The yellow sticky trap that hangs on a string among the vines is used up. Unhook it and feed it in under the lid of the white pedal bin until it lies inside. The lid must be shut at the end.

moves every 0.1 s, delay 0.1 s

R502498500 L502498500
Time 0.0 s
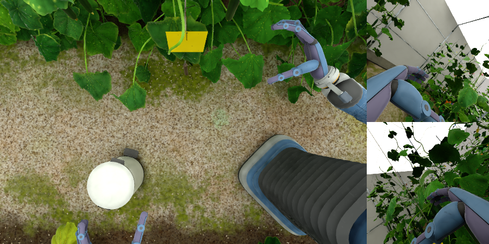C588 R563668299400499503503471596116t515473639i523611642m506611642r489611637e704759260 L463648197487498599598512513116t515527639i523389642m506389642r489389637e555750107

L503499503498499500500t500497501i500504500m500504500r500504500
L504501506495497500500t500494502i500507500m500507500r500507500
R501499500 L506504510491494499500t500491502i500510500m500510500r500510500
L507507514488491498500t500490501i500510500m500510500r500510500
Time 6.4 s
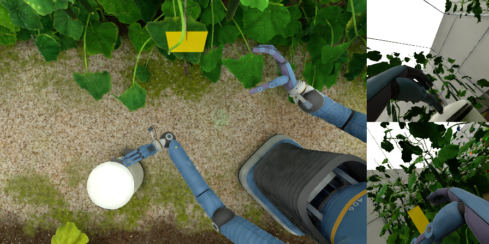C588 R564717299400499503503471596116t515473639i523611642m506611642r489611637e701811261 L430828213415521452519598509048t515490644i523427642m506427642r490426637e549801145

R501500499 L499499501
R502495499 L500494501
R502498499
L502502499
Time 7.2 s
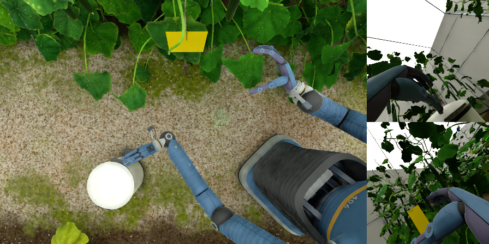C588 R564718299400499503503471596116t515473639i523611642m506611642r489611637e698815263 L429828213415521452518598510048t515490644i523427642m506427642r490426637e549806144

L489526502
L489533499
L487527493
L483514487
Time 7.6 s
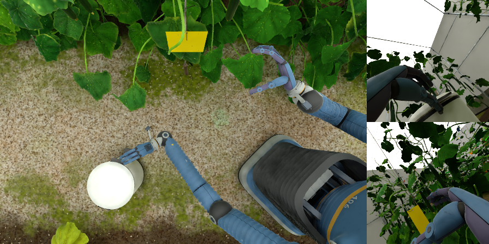C588 R563718299400499503503471596116t515473639i523611642m506611642r489611637e698815263 L425840213415520452518598510048t515490644i523427642m506427642r490426637e547804152

L482500485501500499500
L485493487502500499500
L492485492504500499500
L497479496506500499500
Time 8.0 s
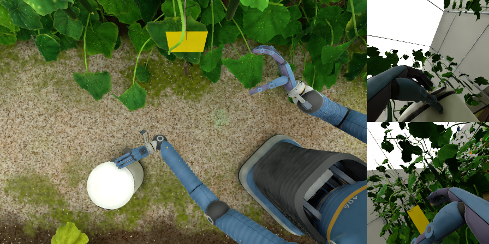C588 R564718299400499503503471596116t515473639i523611642m506611642r489611637e699815263 L418841208415522452519598512048t515490644i523427642m506427642r490426637e543802152

L499472496509499498500
L498466495511497497500
L497459493514496496500t499498500
L497455489516495496500
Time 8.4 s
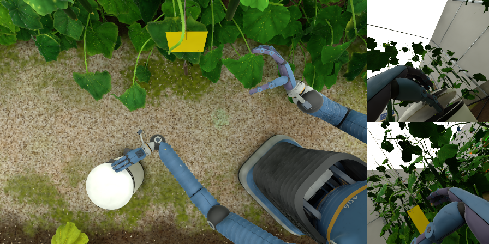C588 R563718299400499503503471596116t515473639i523611642m506611642r489611637e699815263 L417830207417532454522594526049t515492644i523427642m506427642r490426637e544803147

L495452485517494496500
L493452481517494495500
L492454477517494494500t500498500
L492456474517494493500
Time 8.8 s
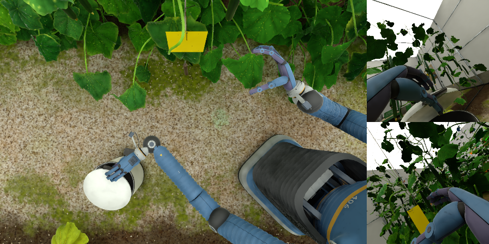C588 R563718299400499503503471596116t515473639i523611642m506611642r489611637e699815263 L415812200424549458526583550049t514491644i523427642m506427642r490426637e546804143

L491459471517494493500t500498500
L489461469517494493500
L488464466517494492500t501499500
L488467463517494492500e490494502
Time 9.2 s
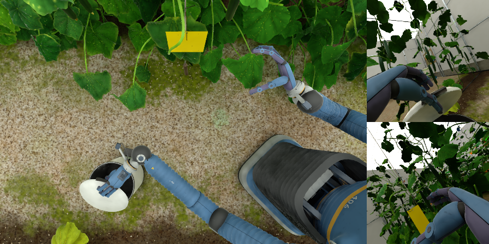C588 R563718299400499503503471596116t515473639i523611642m506611642r489611637e699815263 L411796188433567467529564571047t514490644i523427642m506427642r490426637e545804143

L488470461517495492500e488493501
L487472459517495491500e487492502
L487476458517496490500e485490503
L487480456516496490500e484489502
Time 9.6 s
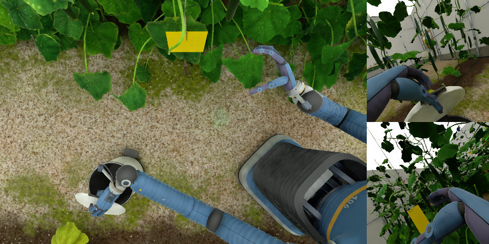C588 R563718299400499503503471596116t515473639i523611642m506611642r489611637e699815263 L405786172445582482530539587047t515489644i523427642m506427642r490426637e541801144

L486482455516496490500e482488501
L486485454516497490500e481486499
L487489454516498490500t500501500e481485497
L488492457515498490500e481485496
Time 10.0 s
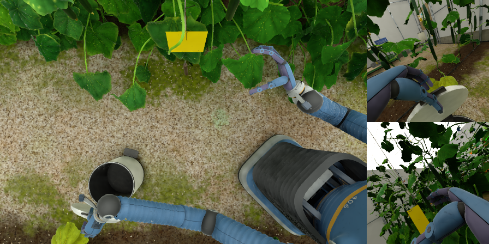C588 R563718299400499503503471596116t515473639i523611642m506611642r489611637e699816263 L400781154459591501530513595047t515489644i523427642m506427642r490426637e533797144

L491494466511499492500
L494495477507499495500
L498497489
L500497496501500500500
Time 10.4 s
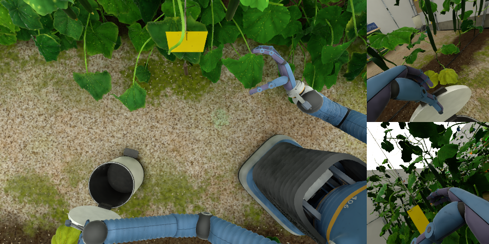C588 R563718299400499503503471596116t515473639i523611642m506611642r489611637e699815263 L397780142468594514529495596048t515490644i523427642m506427642r490426637e527791142

hold
hold
hold
hold
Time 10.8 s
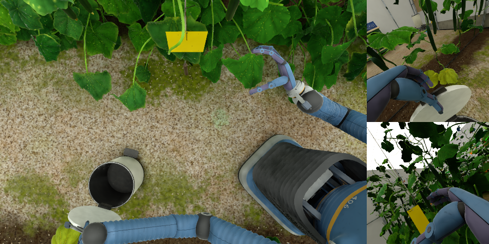C588 R563718299400499503503471596116t515473639i523611642m506611642r489611637e699815263 L397780142468594514529495596048t515490644i523427642m506427642r490426637e527791142

L501497500
L501495501
hold
hold
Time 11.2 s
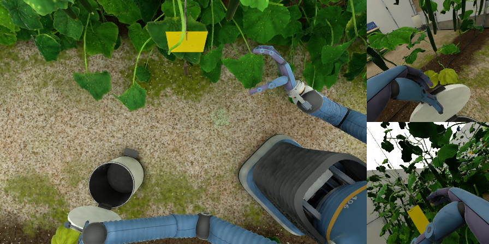C588 R563718299400499503503471596116t515473639i523611642m506611642r489611637e699815263 L397779142468594514529495596048t515490644i523427642m506427642r490426637e526791142

hold
L505487499t500498500i500501500m500501500r500502500
L509474498r500503500
L513462502500502501500t500491501i500505499m500502499
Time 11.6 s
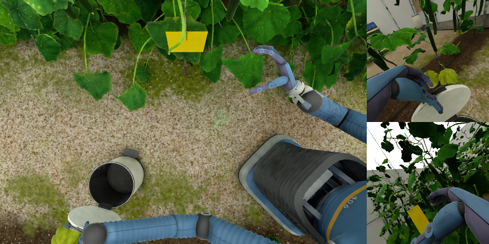C588 R563718299400499503503471596116t515473639i523611642m506611642r489611637e699816263 L398776142468594514529495596046t515489644i523428642m506428642r490427637e526791142

L517460509501505503500t500499500i500502500m500502500
L520472524502510505500t500494501i500503500m500502500
L521487537503514508500t500503500i500499501m500501501e519516506
L521496544503517509500
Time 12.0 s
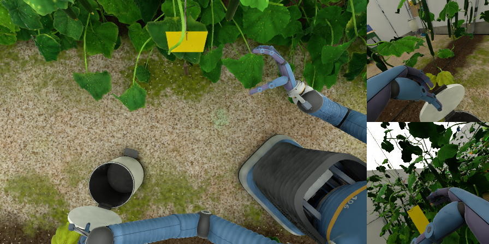C588 R564718299400499503503471596116t515473639i523611642m506611642r489611637e699815263 L404764149465592519539495592038t515484645i523431642m506430642r490429637e526791144

L521496545503518509500
L521495546503518508500
L521494546502518508500e522514505
L521493546502518508500e520512502
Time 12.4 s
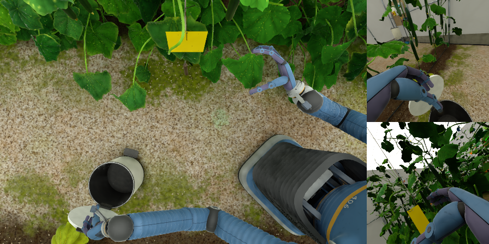C588 R563718299400499503503471596116t515473639i523611642m506611642r489611637e698816263 L413762169460586532562498579042t515487645i523430642m506430642r490429637e536798147

L520492545502518508500e517510502
L520491546502519507500e514509503
L519490546502519506500e511507503
L519488546502519506500
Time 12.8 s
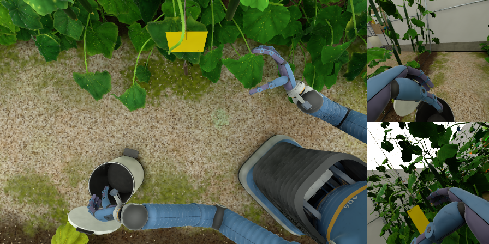C588 R563718299400499503503471596116t515473639i523611642m506611642r489611637e699815263 L421759189462581545580505560042t515487645i523430642m506430642r490429637e544803148

L519487546502519506500
L520487547501519506500
L519486547501519506500
L518485547501520505500
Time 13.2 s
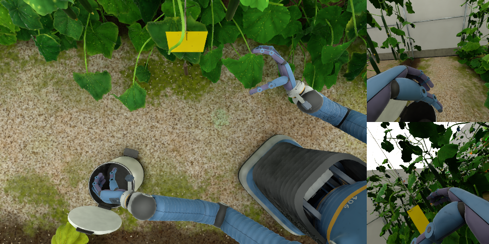C588 R563718299400499503503471596116t515473639i523611642m506611642r489611637e699815263 L429755209469577555593512536042t515487645i523430642m506430642r490429637e546804150

L518483547501520505500e492495502
L518482546500519505500
L518481547500519504500
L517480547500520504500
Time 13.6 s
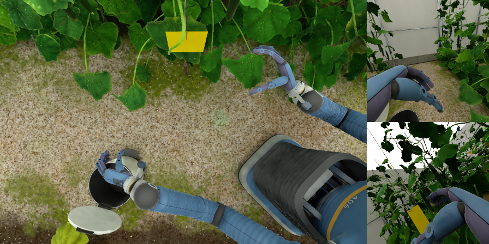C588 R563718299400499503503471596116t515473639i523611642m506611642r489611637e698815263 L437749229480576562598519509042t515487645i523430642m506430642r490429637e543802151

L517479547500520504500
L517478547500520503500
L517477548500520503500
L516476547500520503500
